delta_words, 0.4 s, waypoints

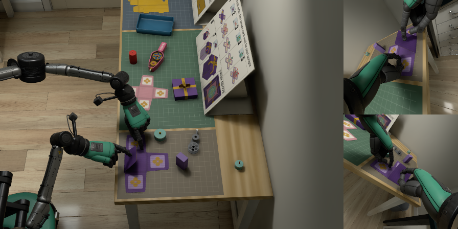R -195 1318 746, 20 98 2, 98 -20 4, 0, tips 33 78 95, 28 110 121, 5 40 64, -10 38 59, -22 38 55. L -119 1348 873, 3 100 -4, -55 5 83, 0, tips 32 -78 94, 29 -110 121, 6 -40 64, -10 -37 58, -22 -37 55. Base. Camera 2154, 1 81 58, 100 -1 0

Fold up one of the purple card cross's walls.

R right 22 down 25 away 1 ccw 1 tipleft 5t500500501i501501500m500500499r500500500l500500500 L left 1 down 4 away 1 tipaway 1t500500500i499505502m500500500r500500500l500500500 B500500500
